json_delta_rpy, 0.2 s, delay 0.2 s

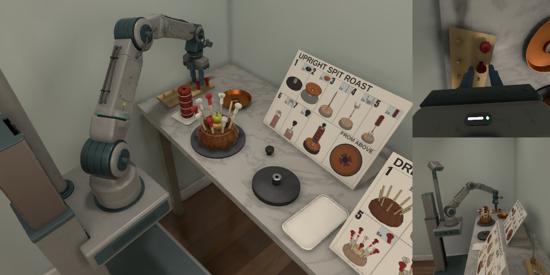R 634 231 58, 0 0 -100, 12 -99 0, 34. Base. Camera -141 -687 786, 49 56 -67, 71 -70 -7

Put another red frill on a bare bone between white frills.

{"arm": {"position": {"x": 0.2, "y": 0.0, "z": -2.8}}}
